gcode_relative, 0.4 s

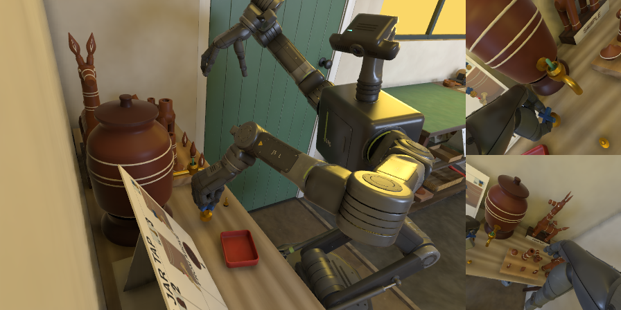R 449 -130 341, 0 0 -100, 100 0 0, 96, tips 15 -12 123, 21 106 124, 4 106 125, -13 107 122, -28 104 102. L 529 140 72, 0 1 -100, -100 -4 0, 8, tips 16 -29 124, 16 -59 126, 6 -44 65, -10 -42 58, -22 -41 53. Camera 623 737 596, -21 -83 -52, -98 20 9

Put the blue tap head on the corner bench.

T2 G91 G1 X-0.6 Y0.8 Z-18.0 A0.0 B0.0 C0.0 S0.0
T2 M100 (thumb) 0.0 1.0 0.0
